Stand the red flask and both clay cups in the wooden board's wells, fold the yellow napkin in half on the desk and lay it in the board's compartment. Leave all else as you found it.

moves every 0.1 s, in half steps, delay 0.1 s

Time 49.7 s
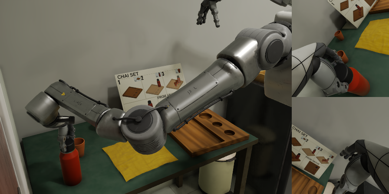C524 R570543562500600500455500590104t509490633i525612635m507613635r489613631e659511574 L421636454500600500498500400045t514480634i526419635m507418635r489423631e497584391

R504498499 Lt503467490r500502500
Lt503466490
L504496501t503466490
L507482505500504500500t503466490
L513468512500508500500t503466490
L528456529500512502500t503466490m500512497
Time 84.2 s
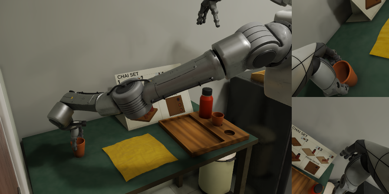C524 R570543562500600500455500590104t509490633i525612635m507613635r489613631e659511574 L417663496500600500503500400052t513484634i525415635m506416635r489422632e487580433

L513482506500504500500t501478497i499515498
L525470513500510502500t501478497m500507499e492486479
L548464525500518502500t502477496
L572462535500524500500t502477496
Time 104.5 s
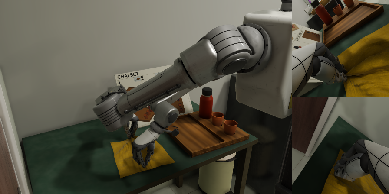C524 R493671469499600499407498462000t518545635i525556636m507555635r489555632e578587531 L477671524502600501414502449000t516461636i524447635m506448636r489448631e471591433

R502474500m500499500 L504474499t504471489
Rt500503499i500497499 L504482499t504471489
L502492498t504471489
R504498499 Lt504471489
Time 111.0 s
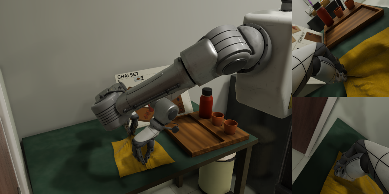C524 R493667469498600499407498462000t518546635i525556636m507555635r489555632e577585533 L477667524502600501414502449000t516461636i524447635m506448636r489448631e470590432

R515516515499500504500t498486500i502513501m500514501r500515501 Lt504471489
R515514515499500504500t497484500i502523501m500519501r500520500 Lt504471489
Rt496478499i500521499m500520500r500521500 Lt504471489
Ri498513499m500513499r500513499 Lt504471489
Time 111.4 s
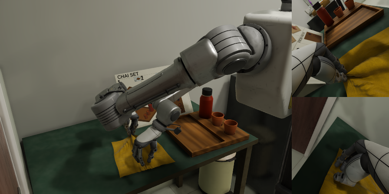C524 R495670472496600498407496462022t516533635i527572637m507570636r489571632e580586535 L477667524502600501414502449000t516461636i524447635m506448636r489448631e470590432

Rm500508499 Lt504471489
Lt504471489
R504500499 Lt504471489
R507508505498500502500e500498502 Lt504471489
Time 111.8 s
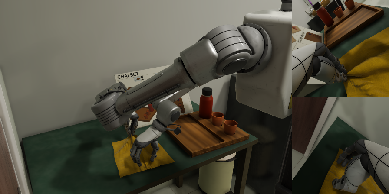C524 R495670471496600499408496462043t514521634i525580636m507580635r489581631e580586535 L477667524502600501414502449000t516461636i524447635m506448636r489448631e470590432

R512516510e499492506 Lt504471489
R512520510498500502500e498494502 Lt504471489
R507520507500500502500 Lt504471489
R502516502 Lt504471489
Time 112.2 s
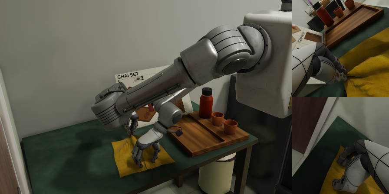C524 R496674473495600497408494462043t514521634i525580636m507581635r489581631e580586535 L477667524502600501414502449000t516461636i524447635m506448636r489448631e470590432

R500510498e502516489 Lt504471489
R497504494 Lt504471489
R497502494 Lt504471489
R495502495t500503501 Lt504471489
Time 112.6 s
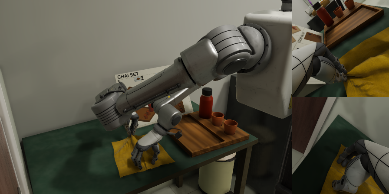C524 R495675473495600498408494462046t513518634i525580636m507581635r489581631e581588534 L477667524502600501414502449000t516461636i524447635m506448636r489448631e470590432

R495502495 Lt504471489
R495504497t501507500 Lt504471489
R495504497t502509500 Lt504471489
R495504497t502511499 Lt504471489
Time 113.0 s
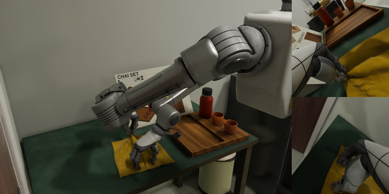C524 R494675472496600498408495462051t512514635i525580636m507581635r489581631e579587533 L477667524502600501414502449000t516461636i524447635m506448636r489448631e470590432

R495504497t502513499 Lt504471489
R493504495t503515499 Lt504471489
R493504495t503515499 Lt504471489
R495504495t503515498 Lt504471489
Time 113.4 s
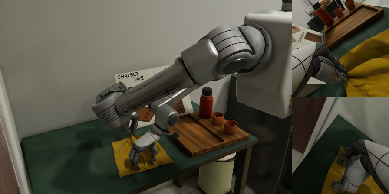C524 R493675472496600498408496462048t513516635i525580636m507581635r489581631e578587531 L477667524502600501414502449000t516461636i524447635m506448636r489448631e470590432

R495504497t503515498 Lt504471489
R495504495t503514498 Lt504471489
R495502495t502512498 Lt504471489
R495502495 Lt504471489
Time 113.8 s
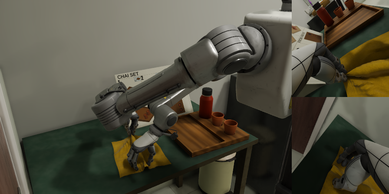C524 R491676471496600498408495462039t514525634i525580636m507581635r489581631e577587530 L477667524502600501414502449000t516461636i524447635m506448636r489448631e470590432

R495502495t501505499 Lt504471489
R495500497t500498501 Lt504471489
R497500496t499496501 Lt504471489
Rt499496501 Lt504471489
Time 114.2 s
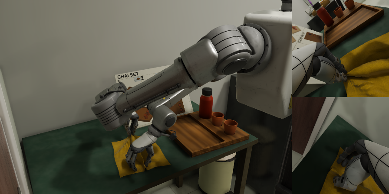C524 R490676471495600498408495462037t515527633i525580636m507581635r489581631e576587529 L477667524502600501414502449000t516461636i524447635m506448636r489448631e470590432

R500502500t499496501 Lt504471489
R502502500t499496501 Lt504471489
Rt499496501 Lt504471489
Rt500499501i500498500m500499500r500499500 Lt504471489
R502504502502500498500t500503500i500495500m500496500r500496500e500508492 Lt504471489
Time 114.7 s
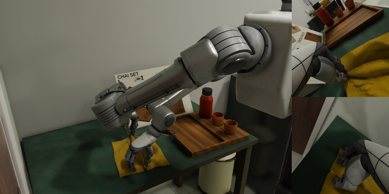C524 R489675470495600498408495462040t514524634i525580636m507581635r489581631e576587528 L477667524502600501414502449000t516461636i524447635m506448636r489448631e470590432

R502504500503500493500t501504500i500494500m500495500r500495500e499510486 Lt504471489
Rt501504500i500494500m500495500r500495500e502512487 Lt504471489
R504502501502500498500t501504500i500494500m500495500r500495500e505514493 Lt504471489
R504502501t501505500i500494500m500495500r500495500e507514497 Lt504471489
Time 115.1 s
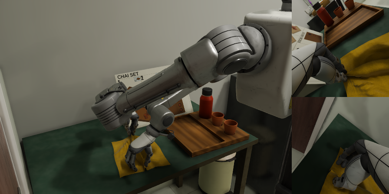C524 R489676470499600499407498462033t514525634i525574636m507576635r489576631e576588526 L477667524502600501414502449000t516461636i524447635m506448636r489448631e470590432

Rt501505500i500494500m500495500r500495500 Lt504471489
Rt501506500i500493499m500495500r500495500 Lt504471489
Rt501507500i500492499m500495500r500495500 Lt504471489
Rt500503499i500493499m500495500r500495500 Lt504471489
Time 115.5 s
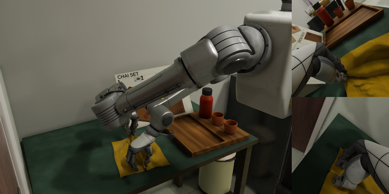C524 R489676470499600499407499462026t515527635i525569636m507570635r489570631e576589526 L477667524502600501414502449000t516461636i524447635m506448636r489448631e470590432

Ri500495500m500495500r500495500 Lt504471489
Ri500495500m500495500r500495500 Lt504471489
Ri500496500m500495500r500495500 Lt504471489
Ri500495500m500495500r500495500 Lt504471489
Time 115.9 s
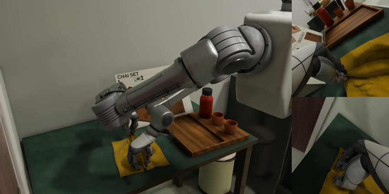C524 R489676470499600500407499462019t515527634i525561635m507564635r489564631e576589526 L477667524502600501414502449000t516461636i524447635m506448636r489448631e470590432

Ri500494500m500495500r500495500 Lt504471489
Ri500494500m500495500r500495500 Lt504471489
Ri500499499m500495500r500495500 Lt504471489
Ri499500499m500495500r500495500 Lt504471489
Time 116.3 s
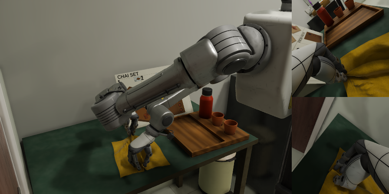C524 R489676470499600499407498462012t515529634i525558637m507557635r489558631e577589527 L477667524502600501414502449000t516461636i524447635m506448636r489448631e470590432

Rt500502500i499499499m500497500r500495500 Lt504471489
R506502499500500500500t501508499i499494498m500498499 Lt504471489
Rt502516497i499491497m499496498 Lt504471489
Rt502522494i498489496m499494497 Lt504471489
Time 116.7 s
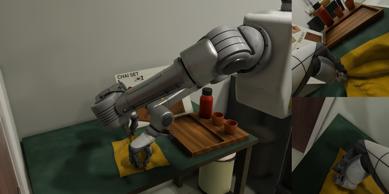C524 R489676470498600499407498462006t515530634i524551635m507554636r489552632e577589527 L477667524502600501414502449000t516461636i524447635m506448636r489448631e470590432

Rt502521494 Lt504471489
Rt502519494m500495498 Lt504471489
R502500498t502519494 Lt504471489
R504492497t502520493m500495498 Lt504471489
